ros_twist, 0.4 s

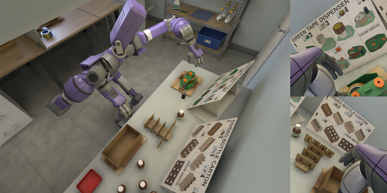R 409 -305 238, 0 0 -100, 100 0 0, 96, tips 15 -12 123, 21 106 124, 4 106 125, -13 107 122. L 549 269 193, 0 0 -100, -100 1 0, 37, tips 15 -21 124, 24 -73 125, 6 -73 125, -10 -40 66. Base. Camera 794 -569 935, -38 46 -81, 80 60 -3

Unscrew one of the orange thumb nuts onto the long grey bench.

right_twist: {linear: {x: 0.000, y: 0.000, z: 0.000}, angular: {x: 0.00, y: 0.00, z: 0.00}}
right_gripper: {position: 0.096}
right_thumb: {thumb_x: 0.000, thumb_y: 0.000, thumb_z: 0.000}
right_index: {index_x: 0.000, index_y: 0.000, index_z: 0.000}
right_middle: {middle_x: 0.000, middle_y: 0.000, middle_z: 0.000}
right_ring: {ring_x: 0.000, ring_y: 0.000, ring_z: 0.000}
left_twist: {linear: {x: -0.001, y: -0.026, z: -0.013}, angular: {x: 0.00, y: 0.00, z: -0.35}}
left_gripper: {position: 0.037}
left_thumb: {thumb_x: 0.000, thumb_y: 0.000, thumb_z: 0.000}
left_index: {index_x: 0.000, index_y: 0.000, index_z: 0.000}
left_middle: {middle_x: 0.000, middle_y: 0.000, middle_z: 0.000}
left_ring: {ring_x: 0.000, ring_y: 0.000, ring_z: 0.000}
cmd_vel: {linear: {x: 0.000, y: 0.000}, angular: {z: 0.000}}
